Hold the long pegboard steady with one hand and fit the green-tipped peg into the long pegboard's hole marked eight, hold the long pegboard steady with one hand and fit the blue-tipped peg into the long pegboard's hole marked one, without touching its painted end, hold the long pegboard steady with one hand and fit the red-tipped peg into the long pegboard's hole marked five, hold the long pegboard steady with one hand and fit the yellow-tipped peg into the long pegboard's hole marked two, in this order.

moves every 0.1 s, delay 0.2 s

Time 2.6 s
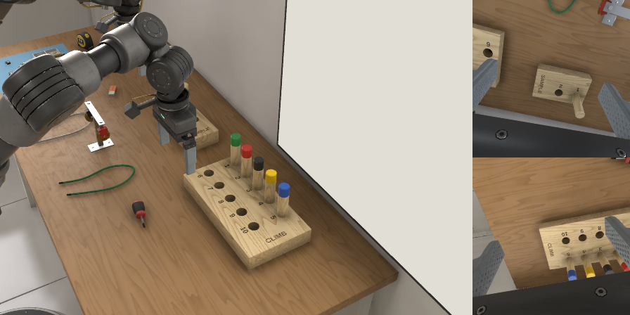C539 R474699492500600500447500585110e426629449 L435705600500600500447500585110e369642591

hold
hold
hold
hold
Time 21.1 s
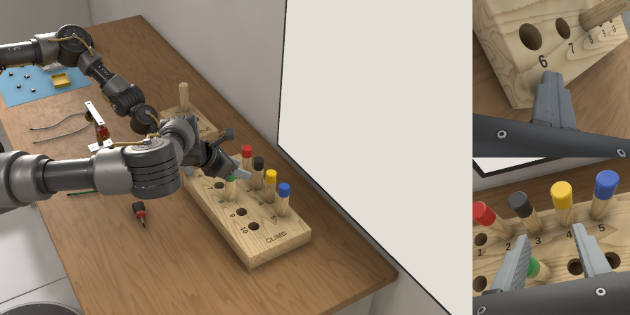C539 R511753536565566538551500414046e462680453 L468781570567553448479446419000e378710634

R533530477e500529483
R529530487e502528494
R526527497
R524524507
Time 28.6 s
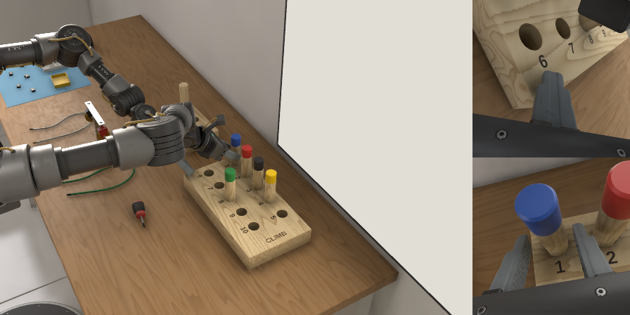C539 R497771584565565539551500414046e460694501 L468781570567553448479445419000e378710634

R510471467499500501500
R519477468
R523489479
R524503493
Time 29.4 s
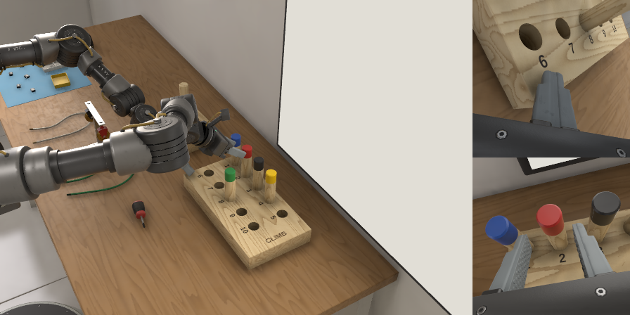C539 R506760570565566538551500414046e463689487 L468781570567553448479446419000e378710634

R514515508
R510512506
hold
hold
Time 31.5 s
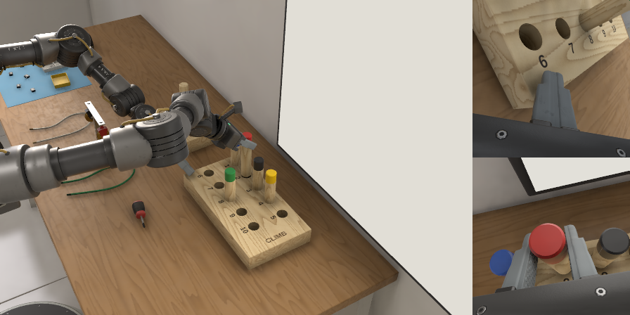C539 R511752573565566538551500414029e462684487 L468781570567553448479445419000e378710634

R493500459
R510501455
R523502452
R528503452
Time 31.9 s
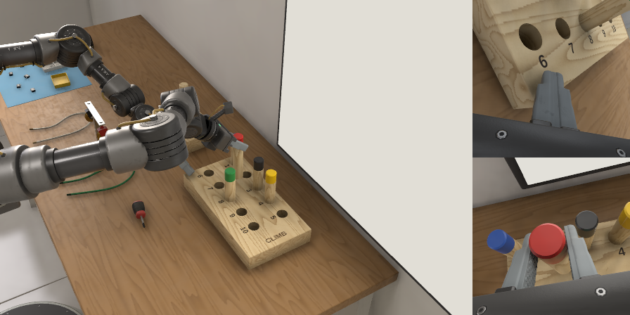C539 R507749560565565538551500414029e463681473 L468781570567553448479445419000e378710634

R530502452
R530501454e495504458
R531502462e495504468
R531504473e497504482
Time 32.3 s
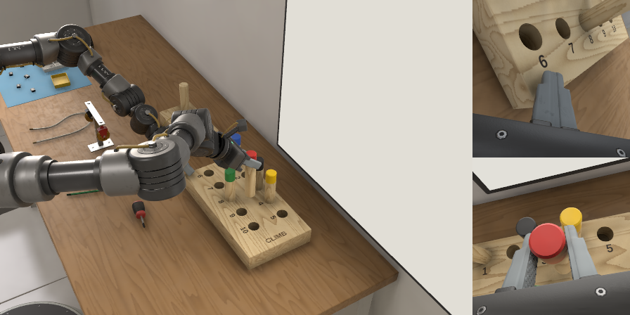C539 R517749541565566538551500414029e462683454 L468781570567553448479445419000e378710634

R532506487
R532506499
R528507505
R521506506
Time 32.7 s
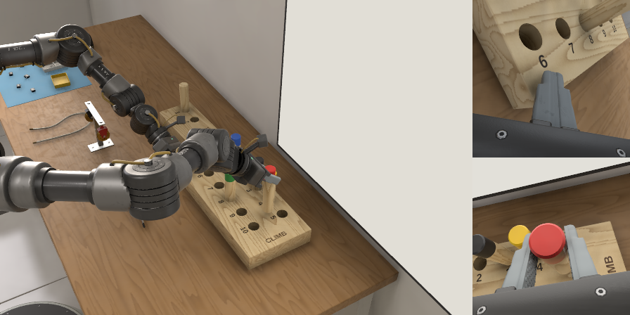C539 R530750531565566538551500414029e462685451 L468781570567553448479446419000e378710634

R512504504
hold
hold
hold
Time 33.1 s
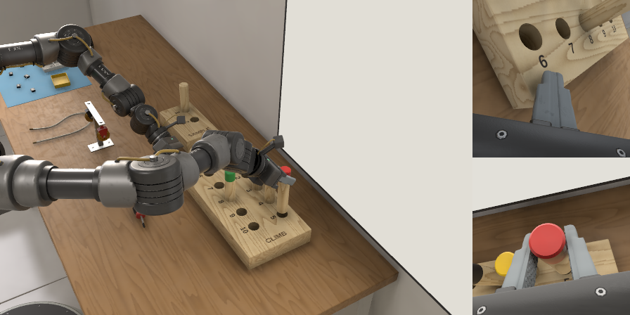C539 R537752533565566538551500414029e463687455 L468781570567553448479445419000e378710634

R502505500
R502509500
R502512500
R501512501
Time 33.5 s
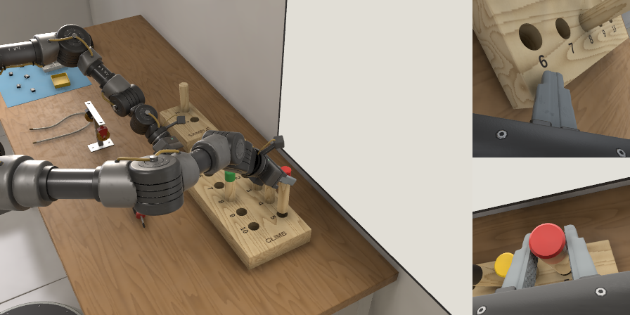C539 R537753533565566538551500414029e463688455 L468781570567553448479446419000e378710634

R501513501
R501513500
R502514500
R502516500
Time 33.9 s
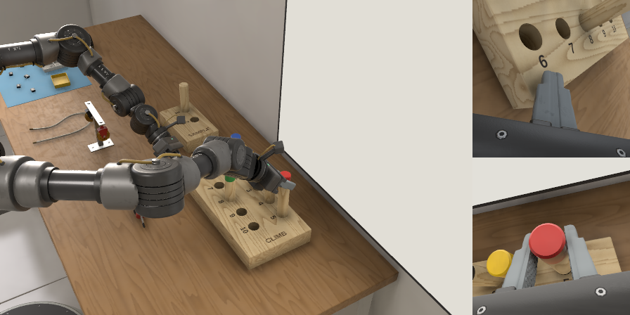C539 R537758533565566538551500414029e463690455 L468781570567553448479445419000e378710634

R501516501
R501516500
R501516500
R501514500
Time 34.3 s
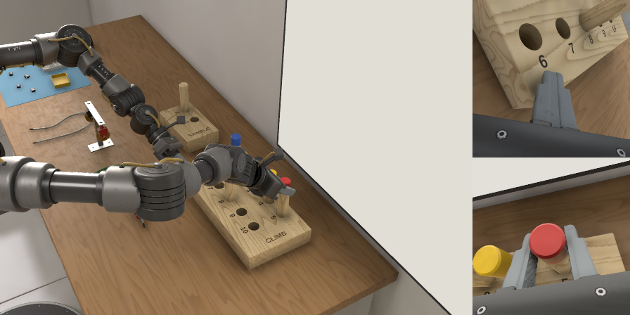C539 R537763533565566538551500414029e464694456 L468781570567553448479445419000e378710634

R501509501
hold
hold
R501504500500500501517
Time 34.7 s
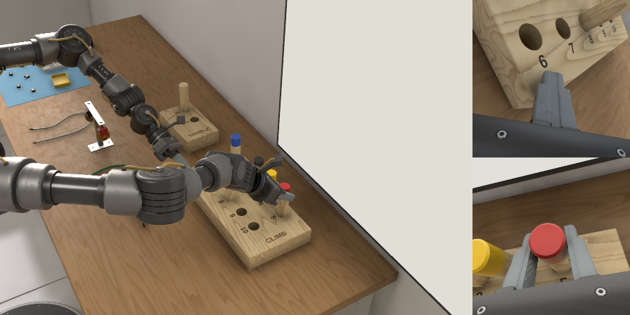C539 R537767533565565538551500414029e464696456 L468781570567553448479446419000e378710634

hold
hold
R502502501
R501500500
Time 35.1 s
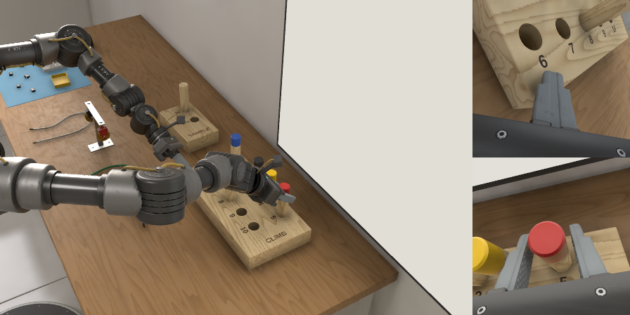C539 R537768533565566538551500414046e464696456 L468781570567553448479446419000e378710634

R497496498
R491491494
R483483490
R477477486e494480476
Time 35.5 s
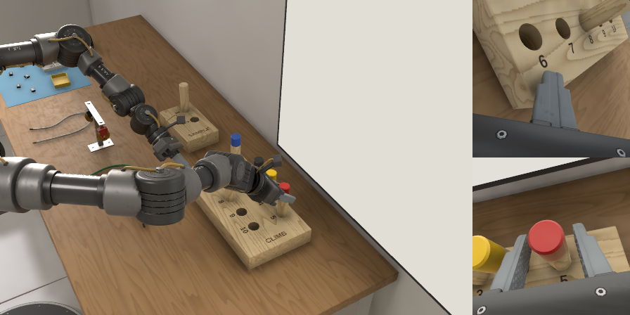C539 R535765532565566538551500414046e463694454 L468781570567553448479445419000e378710634

R474475491e494480480
R474480500
R475488517
R478494530
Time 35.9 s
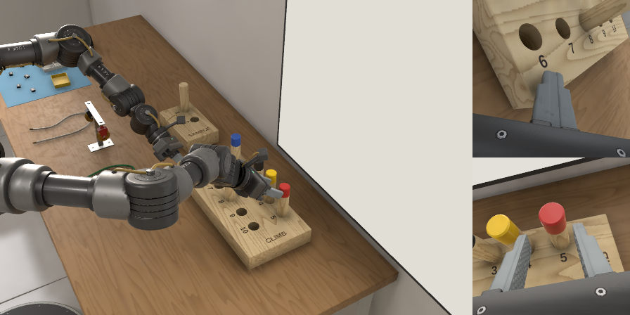C539 R524756528565565538551500414046e461688446 L468781570567553448479446419000e378710634

R488504533
R501511528
R513519520
R520522515
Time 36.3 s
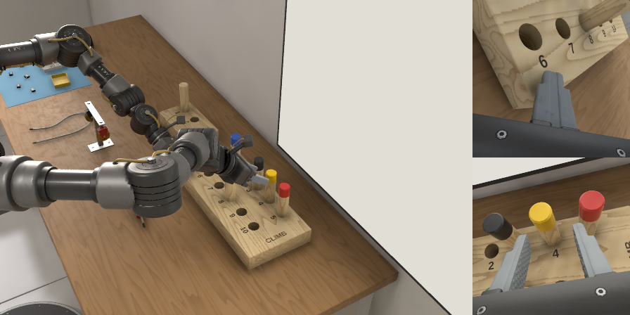C539 R519756540565566538551500414046e463687455 L468781570567553448479445419000e378710634

R520521512
R518518510
R515515508
R512513506
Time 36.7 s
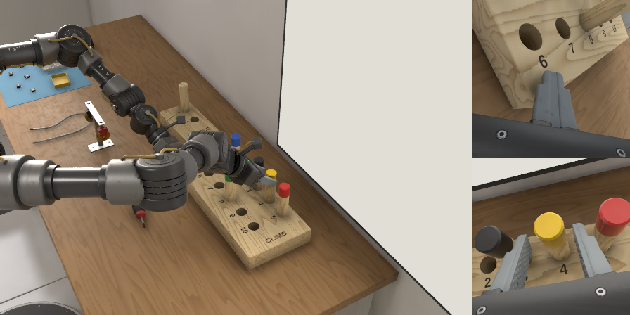C539 R526764545565566538551500414046e464692463 L468781570567553448479445419000e378710634

R508508504
hold
hold
hold
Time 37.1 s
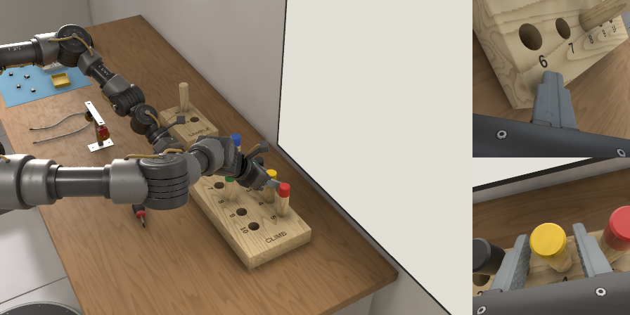C539 R529767547565566538551500414046e465695466 L468781570567553448479445419000e378710634

R501501500500500500460
R502501500500500500460
R502501500500500500460
R502501500500500501465e501496503
hold
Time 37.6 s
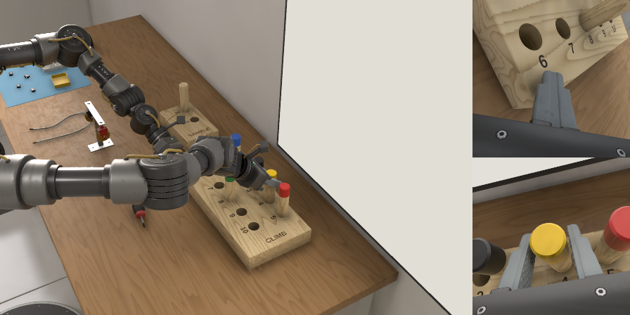C539 R529767547565566538551500414030e465695466 L468781570567553448479445419000e378710634

R501501501
R501498501
R501491501
R501481500
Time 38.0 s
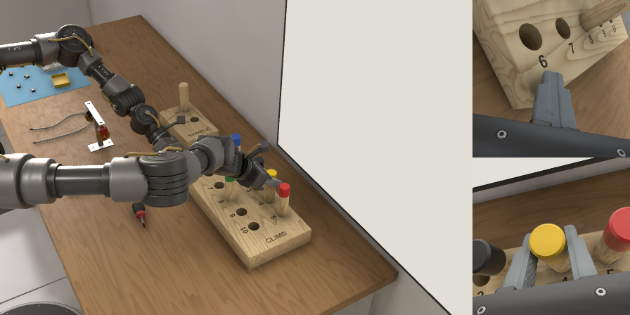C539 R529766547565566538551500414029e465694466 L468781570567553448479445419000e378710634

R501472500
R500468500
R497470500
R487477497
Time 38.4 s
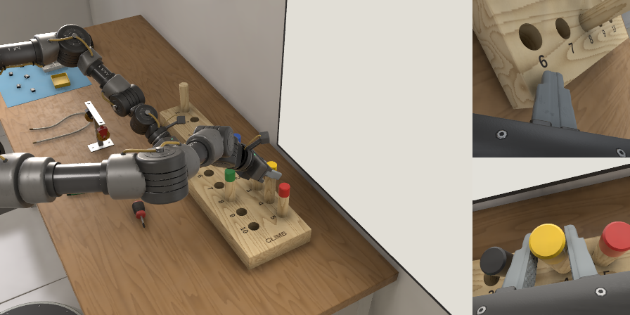C539 R528756547565566539551500414029e464688464 L468781570567553448479445419000e378710634

R474488494
R465496500
R465501514e500492511
R469502530e501492530
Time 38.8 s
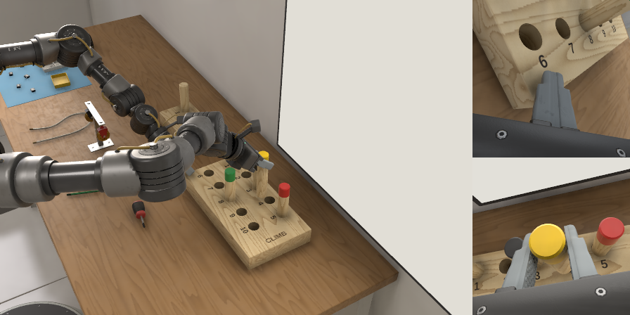C539 R519749545565566539551500414029e463683460 L468781570567553448479446419000e378710634

R473502542e501495542
R479503544e500499545
R490504539e498499541
R502505533e497502533
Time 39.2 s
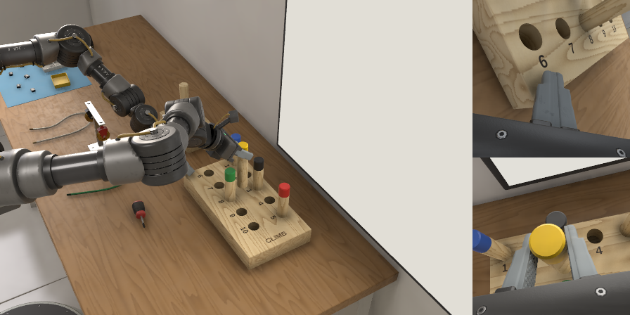C539 R507749560565566538551500414029e463681474 L468781570567553448479445419000e378710634

R512506528500500500500
R517507523
R516506517
R512505512
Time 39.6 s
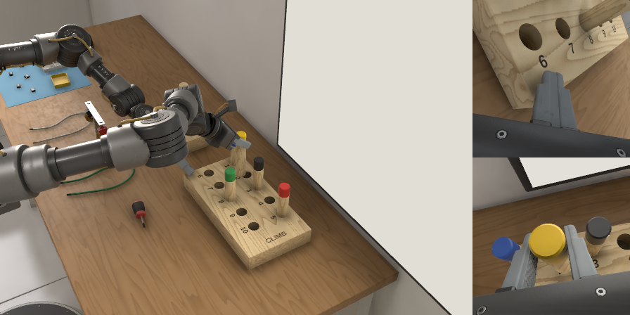C539 R510751571565566538551500414029e462683487 L468781570567553448479445419000e378710634

hold
R503502501
hold
hold
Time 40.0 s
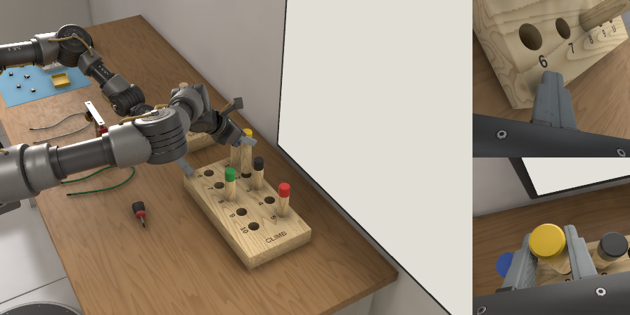C539 R512752575565566538551500414029e462685490 L468781570567553448479445419000e378710634

R502505500
R502509499
R502512499
R501512500
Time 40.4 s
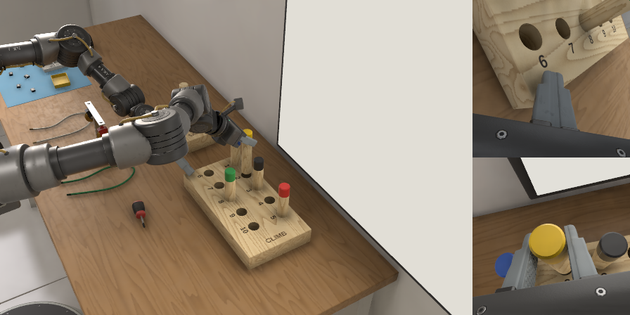C539 R512754574565566538551500414029e462685490 L468781570567553448479445419000e378710634

R501512500
R501513500
R502515500
R502516500
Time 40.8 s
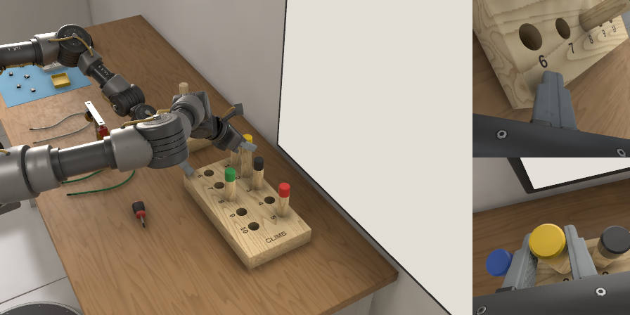C539 R512758574565566538551500414029e462688490 L468781570567553448479445419000e378710634

R501516500
R501516500
R501515500
R502513500
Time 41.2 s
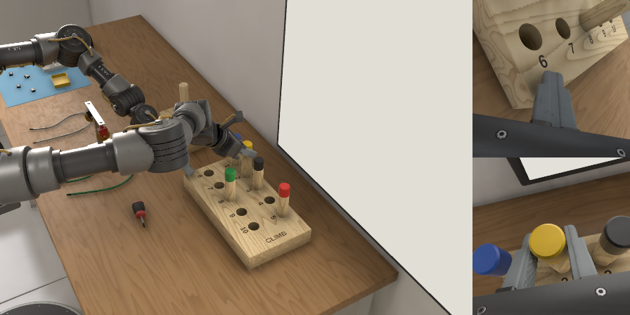C539 R512764574565566538551500414029e463692490 L468781570567553448479445419000e378710634

R502509500
R501505500
hold
hold
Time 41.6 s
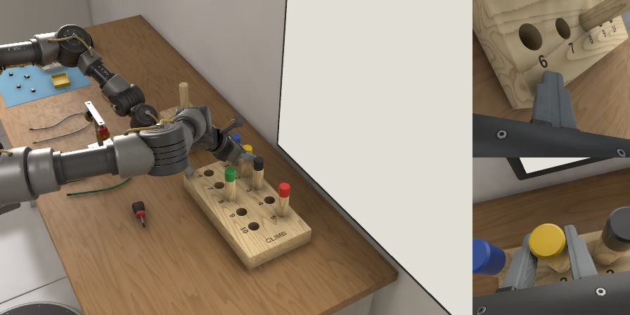C539 R512767574565565538551500414029e463694490 L468781570567553448479446419000e378710634

R501505500499500501517
hold
hold
R502502501500500500500
R499499499
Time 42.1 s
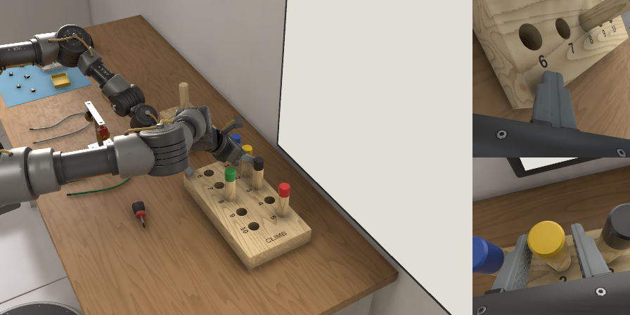C539 R512768574565566538551500414046e463694491 L468781570567553448479445419000e378710634

R495494497
R488487493 L500505500
R481480488e501481487 L500498500e503493498
R477476484e501477484 L499489500501500501540e501484502
